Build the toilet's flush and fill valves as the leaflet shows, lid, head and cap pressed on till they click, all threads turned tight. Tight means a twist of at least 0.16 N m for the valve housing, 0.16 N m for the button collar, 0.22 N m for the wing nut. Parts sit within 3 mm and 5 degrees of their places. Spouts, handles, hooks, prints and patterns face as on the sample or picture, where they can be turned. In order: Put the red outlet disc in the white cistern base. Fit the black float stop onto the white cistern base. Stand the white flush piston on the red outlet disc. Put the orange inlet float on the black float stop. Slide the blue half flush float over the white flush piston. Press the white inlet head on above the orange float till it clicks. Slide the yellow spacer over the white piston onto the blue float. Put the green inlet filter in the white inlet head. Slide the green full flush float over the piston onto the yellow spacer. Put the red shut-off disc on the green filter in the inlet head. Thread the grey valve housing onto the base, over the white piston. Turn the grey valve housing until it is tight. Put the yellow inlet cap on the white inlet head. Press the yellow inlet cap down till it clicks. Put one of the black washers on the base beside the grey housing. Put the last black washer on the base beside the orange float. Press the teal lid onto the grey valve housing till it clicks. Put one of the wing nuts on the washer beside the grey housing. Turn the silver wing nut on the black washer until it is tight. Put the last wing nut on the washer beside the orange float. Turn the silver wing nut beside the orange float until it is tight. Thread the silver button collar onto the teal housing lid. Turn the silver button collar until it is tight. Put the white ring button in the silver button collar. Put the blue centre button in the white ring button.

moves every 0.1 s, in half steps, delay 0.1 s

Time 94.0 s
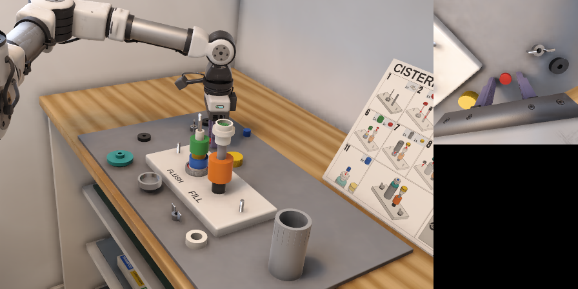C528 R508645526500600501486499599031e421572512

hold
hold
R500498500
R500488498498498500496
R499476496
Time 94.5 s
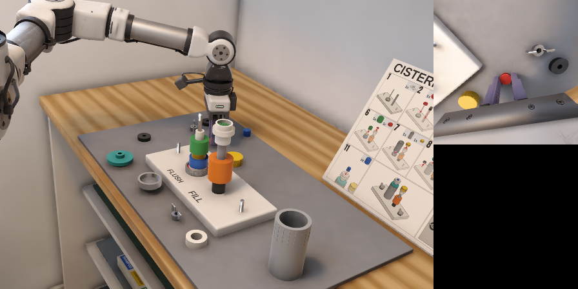C528 R508645526500600501486499599024e420571512

R500454484500492500500
R501436469500486500500
R505422451500476500500
R504420437500468500500
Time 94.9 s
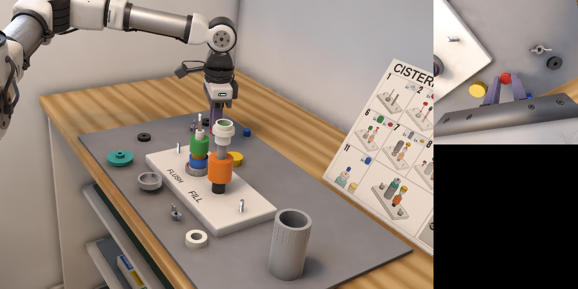C528 R509633520500600500476500597024e420564511

R505422426500464500500
R505428424500462500500
R504434422498462500500e506460487
R504438422498462500500e507482493
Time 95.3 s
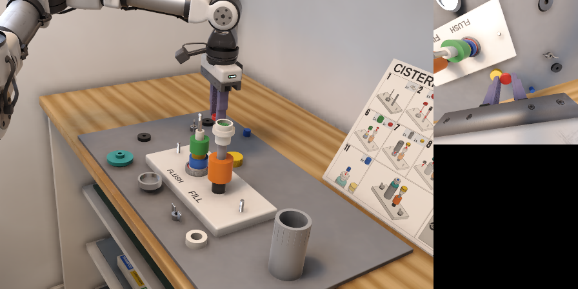C528 R510618505500600501452499588024e420554508

R505442424498462500500e512492496
R505446424500462500500e516504500
R505448426500462500500e519492495
R505454424500462500500e521480491
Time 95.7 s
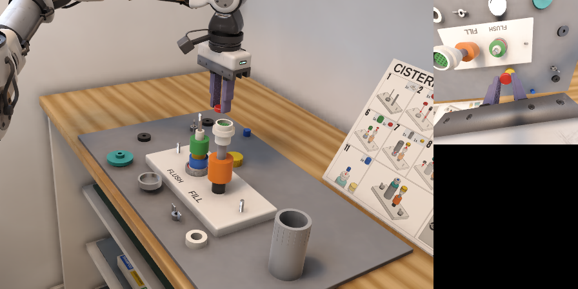C528 R511607490501600500430500572024e422553507

R505456424498462500500e527486492
R505460424500462500500e529492493
R505470428498464500500
R504478435500468500500e529488491
